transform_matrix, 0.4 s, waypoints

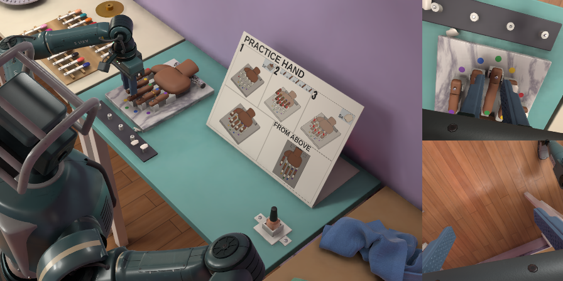R 58 -589 950, 0 0 -100, 0 100 0, 110. L 347 448 872, -1 1 -100, -26 97 1, 24. Base. Camera 32 -912 2045, 27 65 -72, 91 -41 -3
right matrix: -1.000 0.000 0.000 0.058 0.000 1.000 0.000 -0.589 0.000 0.000 -1.000 0.950; gripper: 0.110
left matrix: -0.965 -0.261 -0.005 0.347 -0.261 0.965 0.008 0.448 0.003 0.009 -1.000 0.872; gripper: 0.024
base: 0.000 0.000 0.000

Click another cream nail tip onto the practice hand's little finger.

left matrix: -0.966 -0.257 -0.008 0.324 -0.257 0.966 0.004 0.303 0.007 0.006 -1.000 0.858
